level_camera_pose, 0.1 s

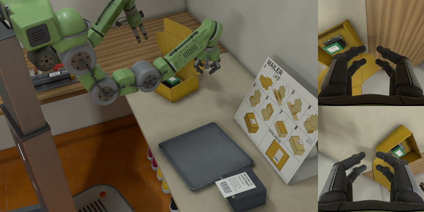R 111 954 1554, -6 91 41, -99 -12 12, 24, tips 19 -20 147, 18 20 147, -18 20 147, -18 -20 147. L -179 919 1840, 18 96 20, -27 -15 95, 24, tips 19 20 147, 18 -20 146, -18 -19 147, -18 20 146. Base. Camera 1134, -6 59 81, 99 10 0
R528738638494591541401488512024t500500500i500500500m500500500r500500500 L455730710518596520473485595024t500500500i500500500m500500500r500500500 B500500500

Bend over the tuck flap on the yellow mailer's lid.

R527735640475584549404483480024t500499500i500501499 L462721705520596520497481598024t500501500i500499500
